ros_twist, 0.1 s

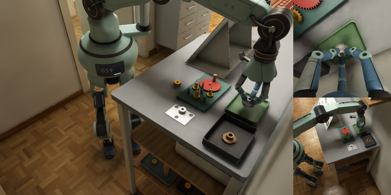R 510 455 49, 3 3 -100, 43 90 4, 15, tips 0 -16 146, 13 8 146, -13 8 146. Base. Camera 958 10 510, -74 14 -65, 20 98 -1

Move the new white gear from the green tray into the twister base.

twist: {linear: {x: -0.036, y: -0.056, z: 0.162}, angular: {x: 0.00, y: 0.00, z: 0.00}}
gripper: {position: 0.000}
thumb: {thumb_x: 0.000, thumb_y: 0.000, thumb_z: 0.000}
index: {index_x: 0.000, index_y: 0.000, index_z: 0.000}
middle: {middle_x: 0.000, middle_y: 0.000, middle_z: 0.000}
cmd_vel: {linear: {x: 0.000, y: 0.000}, angular: {z: 0.00}}
